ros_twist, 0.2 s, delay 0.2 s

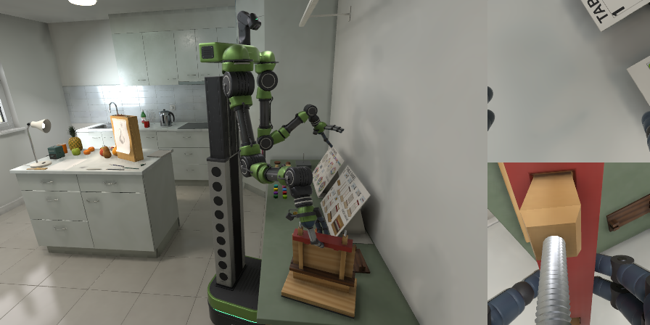R 519 -553 1057, 42 22 -88, 2 97 25, 32, tips 0 -25 145, 12 25 146, -12 25 146. L 493 333 1213, 85 -16 -51, -38 48 -79, 126, tips 0 75 145, 12 -74 147, -12 -74 147. Base. Camera 583 -1400 1618, -36 88 -32, 93 37 -3

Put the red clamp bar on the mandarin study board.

right_twist: {linear: {x: 0.000, y: 0.000, z: 0.000}, angular: {x: 0.00, y: 0.00, z: 0.00}}
right_gripper: {position: 0.037}
right_thumb: {thumb_x: 0.000, thumb_y: -0.037, thumb_z: 0.007}
right_index: {index_x: 0.000, index_y: 0.032, index_z: 0.006}
right_middle: {middle_x: 0.000, middle_y: 0.032, middle_z: 0.006}
left_twist: {linear: {x: 0.000, y: 0.000, z: 0.000}, angular: {x: 0.00, y: 0.00, z: 0.00}}
left_gripper: {position: 0.126}
left_thumb: {thumb_x: 0.000, thumb_y: 0.000, thumb_z: 0.000}
left_index: {index_x: 0.000, index_y: 0.000, index_z: 0.000}
left_middle: {middle_x: 0.000, middle_y: 0.000, middle_z: 0.000}
cmd_vel: {linear: {x: 0.000, y: 0.000}, angular: {z: 0.00}}
